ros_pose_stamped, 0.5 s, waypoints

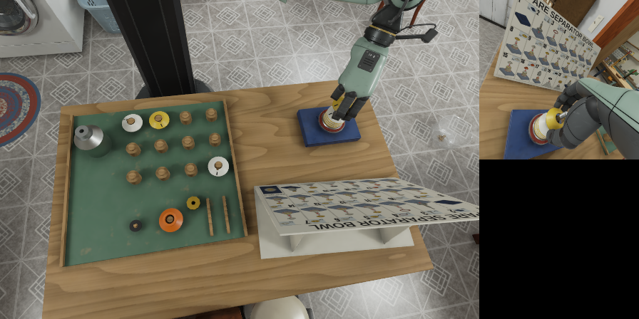R 496 543 132, -1 0 -100, 83 -56 -1, 49, tips 20 22 149, 31 89 150, 8 91 150, -13 52 67. Base. Camera 821 173 707, -34 11 -94, 15 99 6
pose: {position: {x: 0.4955, y: 0.5428, z: 0.1325}, orientation: {x: -0.884, y: -0.468, z: 0.004, w: 0.001}}
gripper: {position: 0.0487}
thumb: {thumb_x: 0.0205, thumb_y: 0.0219, thumb_z: 0.1490}
index: {index_x: 0.0315, index_y: 0.0888, index_z: 0.1500}
middle: {middle_x: 0.0083, middle_y: 0.0906, middle_z: 0.1502}
ring: {ring_x: -0.0134, ring_y: 0.0515, ring_z: 0.0673}
base: {forward: 0.0000, left: 0.0000, turn_left: 0.000}

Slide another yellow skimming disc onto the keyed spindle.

pose: {position: {x: 0.4960, y: 0.5435, z: 0.1287}, orientation: {x: -0.884, y: -0.468, z: -0.001, w: -0.001}}
gripper: {position: 0.0340}
thumb: {thumb_x: 0.0205, thumb_y: 0.0369, thumb_z: 0.1460}
index: {index_x: 0.0296, index_y: 0.0813, index_z: 0.1481}
middle: {middle_x: 0.0082, middle_y: 0.0825, middle_z: 0.1477}
ring: {ring_x: -0.0134, ring_y: 0.0516, ring_z: 0.0673}
